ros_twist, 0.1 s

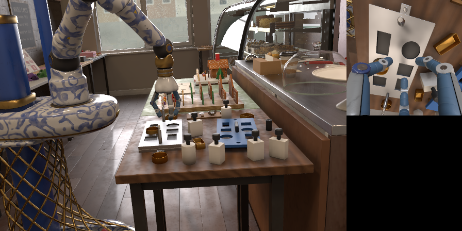R 439 -21 77, 0 1 -100, 97 -25 -1, 55, tips 0 -36 146, 31 18 147, -31 18 147. Base. Camera 535 -1208 411, -6 96 -27, 100 4 -7

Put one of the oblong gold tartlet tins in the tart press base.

twist: {linear: {x: 0.178, y: 0.122, z: 0.003}, angular: {x: -0.01, y: 0.01, z: 0.28}}
gripper: {position: 0.055}
thumb: {thumb_x: 0.000, thumb_y: 0.000, thumb_z: 0.000}
index: {index_x: 0.000, index_y: 0.000, index_z: 0.000}
middle: {middle_x: 0.000, middle_y: 0.000, middle_z: 0.000}
cmd_vel: {linear: {x: 0.000, y: 0.000}, angular: {z: 0.00}}
